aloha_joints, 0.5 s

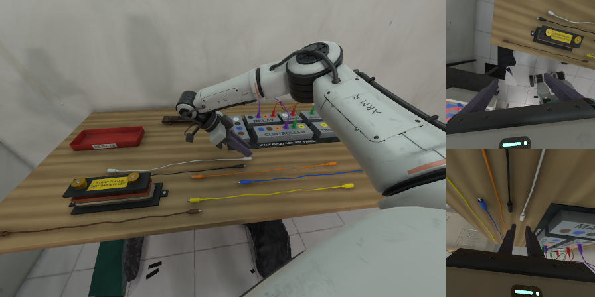R joints 104 21 -124 74 -84 109 -21, 477 -320 54, -28 -65 -71, 92 -40 0, 26. L joints -19 136 36 92 134 -96 27, 411 326 286, 0 0 -100, 0 -100 0, 128. Torso joints 323. Base. Head -29 42. Camera 144 -40 439, 66 -36 -66, -48 -88 0
[-0.327, 2.372, 0.633, 1.612, 2.330, -1.673, 0.474, 1.00, 1.814, 0.368, -2.161, 1.300, -1.468, 1.906, -0.363, 0.20, 0.323, 0.000, 0.000, 0.000, -0.498, 0.726]

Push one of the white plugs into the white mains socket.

[-0.327, 2.372, 0.633, 1.613, 2.330, -1.673, 0.474, 1.00, 1.742, 0.353, -2.176, 1.275, -1.501, 1.850, -0.350, 0.20, 0.323, 0.000, 0.000, 0.000, -0.498, 0.726]
